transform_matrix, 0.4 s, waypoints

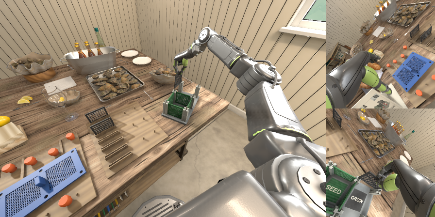R 632 -387 207, 3 2 -100, 80 60 4, 0, tips 15 39 124, 23 53 125, 5 52 125, -10 42 56, -22 42 51. L 354 412 323, 1 -1 -100, -100 0 -1, 96, tips 15 12 123, 21 -106 124, 4 -106 125, -13 -107 122, -28 -104 102. Base. Camera 96 -34 545, 64 -30 -71, -42 -91 0
right matrix: -0.605 0.795 0.033 0.632 0.796 0.605 0.018 -0.387 -0.006 0.037 -0.999 0.207; gripper: 0.000; thumb: 0.015 0.039 0.124; index: 0.023 0.053 0.125; middle: 0.005 0.052 0.125; ring: -0.010 0.042 0.056; little: -0.022 0.042 0.051
left matrix: -0.002 -1.000 0.005 0.354 -1.000 0.002 -0.006 0.412 0.006 -0.005 -1.000 0.323; gripper: 0.096; thumb: 0.015 0.012 0.123; index: 0.021 -0.106 0.124; middle: 0.004 -0.106 0.125; ring: -0.013 -0.107 0.122; little: -0.028 -0.104 0.102
base: 0.000 0.000 0.000

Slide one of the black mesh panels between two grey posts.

right matrix: -0.609 0.792 0.038 0.634 0.793 0.609 0.004 -0.393 -0.020 0.033 -0.999 0.198; thumb: 0.016 0.056 0.117; index: 0.022 0.045 0.121; middle: 0.005 0.043 0.120
left matrix: -0.002 -1.000 0.006 0.354 -1.000 0.002 -0.006 0.413 0.006 -0.006 -1.000 0.324
